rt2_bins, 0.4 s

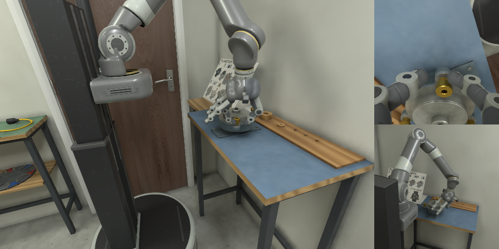R 478 -171 89, 7 17 -98, -91 40 0, 27, tips 0 -25 175, 30 125 157, 0 26 178, -30 125 157. Camera 177 -758 372, 15 90 -41, 98 -19 -7

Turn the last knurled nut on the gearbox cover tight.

0 142 158 128 128 128 128 205 128 125 129 128 128 128 128 127 128 128 128 128
